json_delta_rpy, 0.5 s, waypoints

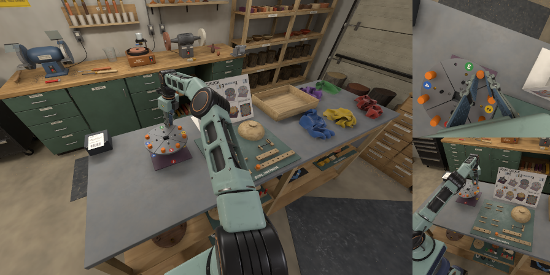R 754 -28 136, 14 10 -98, 58 -81 0, 21. Base. Camera -5 99 717, 66 -31 -68, -43 -90 0

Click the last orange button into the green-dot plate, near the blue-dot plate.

{"arm": {"position": {"x": 0.2, "y": -0.3, "z": 2.3}, "rotation": {"roll": 0.1, "pitch": 0.1, "yaw": -0.1}, "grip": 0.25}}
